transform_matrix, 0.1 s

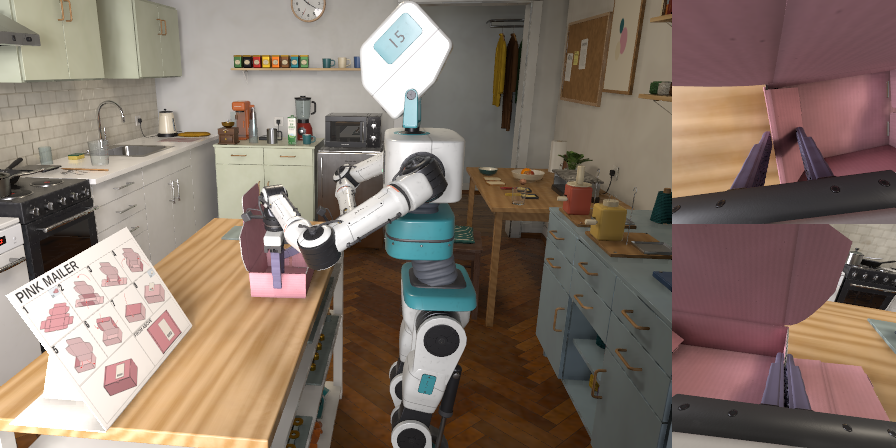R 477 -127 42, 89 1 -45, 1 -100 0, 2. L 442 100 50, 0 -12 -99, 1 -99 12, 41. Base. Camera 163 1542 640, 8 -96 -28, -100 -8 0
right matrix: 0.452 0.007 0.892 0.477 0.000 -1.000 0.008 -0.127 0.892 -0.004 -0.452 0.042; gripper: 0.002
left matrix: 1.000 0.006 -0.002 0.442 0.005 -0.993 -0.121 0.100 -0.002 0.121 -0.993 0.050; gripper: 0.041
base: 0.000 0.000 0.000

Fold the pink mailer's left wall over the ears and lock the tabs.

right matrix: 0.457 0.004 0.889 0.477 0.001 -1.000 0.004 -0.126 0.889 -0.001 -0.457 0.039; gripper: 0.000
left matrix: 1.000 0.005 -0.003 0.442 0.005 -1.000 -0.006 0.101 -0.003 0.006 -1.000 0.035; gripper: 0.040
